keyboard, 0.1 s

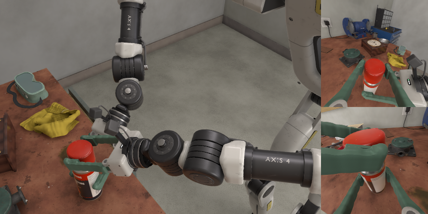R -197 711 490, -44 50 -75, -86 0 50, 61. L -197 608 492, -87 38 32, 34 0 94, 60. Camera 1657, 0 68 73, 100 0 0

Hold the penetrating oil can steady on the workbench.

R> x9 L> f5 x11
